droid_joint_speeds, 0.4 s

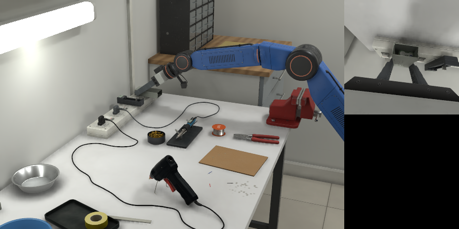R joints -42 36 66 5 25 -6, 1066 656 60, 57 56 -60, -70 71 0, 51. Camera -877 1313 790, 85 -36 -38, -39 -92 0

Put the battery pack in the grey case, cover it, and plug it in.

[0.00, 0.00, 0.01, 0.00, -0.01, -0.01, 0.48]
